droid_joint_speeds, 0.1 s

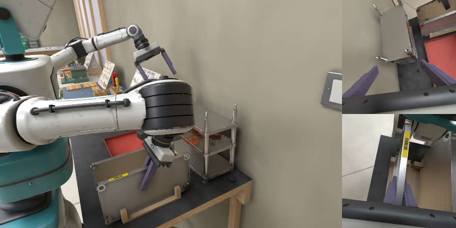R joints 97 33 -120 102 118 -71 -126, 331 -130 98, -42 9 -90, -3 99 11, 14. L joints 110 52 -96 81 116 -73 -65, 586 233 361, 30 -46 -84, -95 -3 -32, 127. Torso joints 385. Base. Camera 192 -678 582, 39 84 -38, 89 -44 -5

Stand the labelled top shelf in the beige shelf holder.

[0.00, 0.00, 0.00, 0.00, 0.00, 0.00, 0.00, 0.69, 0.00, 0.00, 0.00, 0.00, 0.00, 0.00, 0.00, 0.01, 0.000, 0.000, 0.000, 0.00]
